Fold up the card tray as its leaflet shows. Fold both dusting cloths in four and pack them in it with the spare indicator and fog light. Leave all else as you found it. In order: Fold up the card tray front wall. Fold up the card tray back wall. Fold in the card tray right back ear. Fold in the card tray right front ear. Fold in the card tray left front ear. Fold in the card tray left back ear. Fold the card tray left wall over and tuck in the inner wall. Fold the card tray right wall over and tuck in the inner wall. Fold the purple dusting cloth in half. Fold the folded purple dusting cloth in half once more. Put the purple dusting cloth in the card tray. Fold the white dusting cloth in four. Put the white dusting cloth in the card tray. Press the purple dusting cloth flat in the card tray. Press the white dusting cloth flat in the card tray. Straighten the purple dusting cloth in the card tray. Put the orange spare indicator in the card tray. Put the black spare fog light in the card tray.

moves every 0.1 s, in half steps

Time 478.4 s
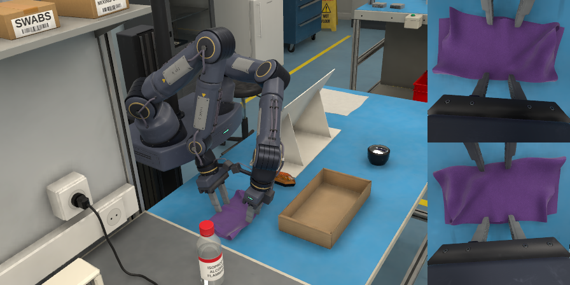C528 R488721551525596484447499415040e491589561 L510721536479597512554502584039e534629598

R500504500
R500502500500500500494 L499506504500500500494
hold
L499504504
hold
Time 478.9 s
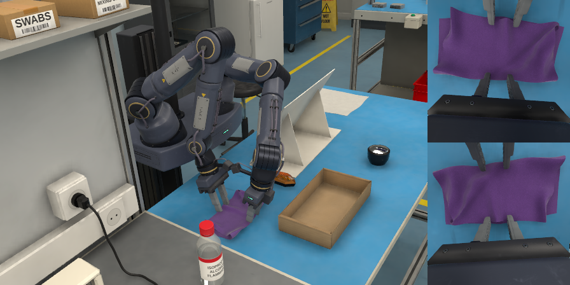C528 R487721551524596484447500415034e491588561 L510721536479597512554502584034e534629598

R501504502500500500495 L499504504500500500495
hold
R501502502
L499506504
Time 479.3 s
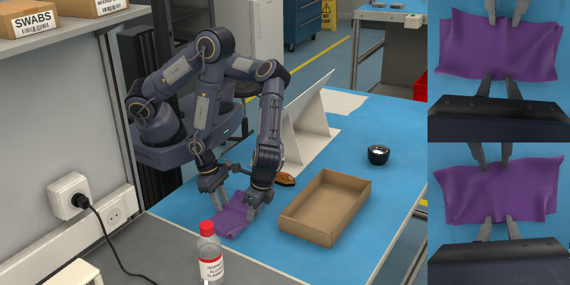C528 R487721551524596484447499415030e491588561 L510721536479597511554502584030e535629599

R501502502500500500494 L499506504500500500494
hold
L499504504
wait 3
R501504502499500498495 L499506504502500499494
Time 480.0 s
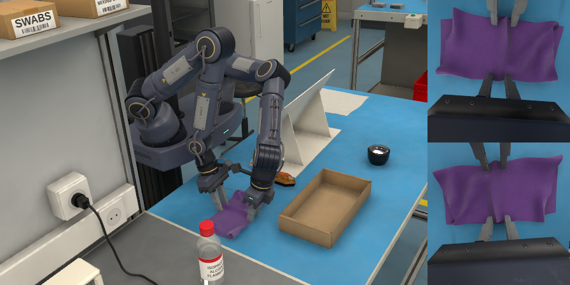C528 R487721551524596484447499415024e491588561 L510721536478597511553502585024e535629599

hold
R501502502
hold
hold
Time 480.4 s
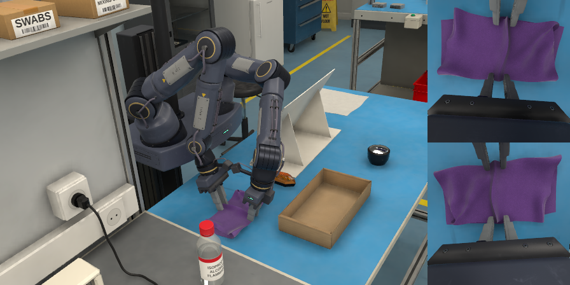C528 R487721551525596484447499415020e491589561 L510721536478597511553502585020e534629599

R500504500
R500504500500500500494 L499506504499500498494
hold
hold
R503502501
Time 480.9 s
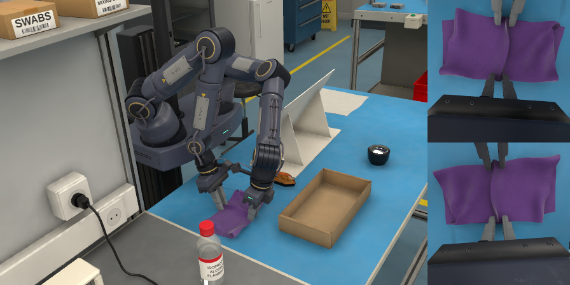C528 R487721551525596484447499415015e491589561 L510721536478597511553503585015e535629599

L502506506502502499500
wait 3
R503504501500500500493 L502506506501500497492
R503504501500500500493 L502506506501500497492
R503502501500500500493 L502506506502500499492
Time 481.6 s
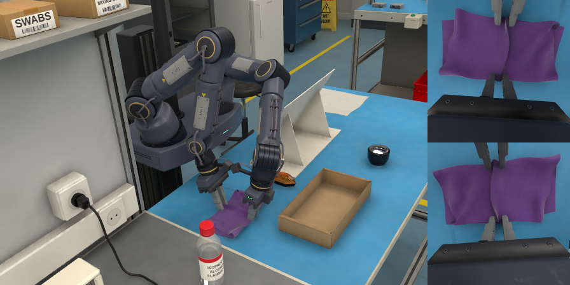C528 R487721551524596484447499415015e491588562 L510721536478597511553502585015e534629599

hold
hold
R502502499499500498495 L499506504
hold
hold
